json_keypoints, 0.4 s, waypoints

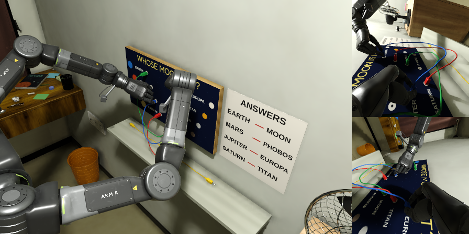R 660 -74 1178, 68 10 -73, 1 99 14, 0, tips 16 36 124, 16 57 125, 7 45 63, -10 43 56, -22 42 51. L 656 122 1058, 70 -9 -70, -1 99 -14, 0, tips 18 -36 124, 16 -57 125, 7 -45 62, -10 -43 56, -22 -42 51. Base. Camera 17 -720 1695, 57 60 -57, 73 -68 0
{"right": {"points": [578.7, -85.9, 1265.6, 659.9, -84.0, 1176.6, 660.0, -63.9, 1179.5], "thumb": [15.6, 35.9, 124.0], "index": [15.9, 57.5, 124.9], "middle": [6.9, 44.8, 63.0], "ring": [-9.9, 43.2, 56.1], "little": [-22.0, 41.7, 51.0]}, "left": {"points": [572.0, 132.9, 1142.6, 656.4, 131.6, 1056.7, 656.5, 111.5, 1059.6], "thumb": [17.6, -35.9, 124.0], "index": [15.9, -57.4, 124.8], "middle": [6.7, -45.1, 62.4], "ring": [-9.8, -43.0, 56.1], "little": [-21.8, -41.8, 50.7]}, "base": [0.0, 0.0, 0.000]}

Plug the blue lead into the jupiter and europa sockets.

{"right": {"points": [590.1, -86.8, 1264.6, 671.7, -85.4, 1176.1, 671.9, -65.5, 1178.9], "thumb": [17.3, 60.8, 113.8], "index": [20.8, 33.0, 113.9], "middle": [6.9, 44.9, 63.0], "ring": [-10.2, 42.6, 55.9], "little": [-21.2, 41.6, 51.8]}, "left": {"points": [583.7, 135.0, 1141.9, 668.2, 134.1, 1056.1, 668.4, 114.3, 1058.9], "thumb": [19.9, -60.9, 112.9], "index": [21.0, -33.0, 113.4], "middle": [6.6, -44.9, 62.1], "ring": [-10.1, -42.4, 55.9], "little": [-21.4, -41.8, 50.6]}, "base": [0.1, 0.0, 0.000]}
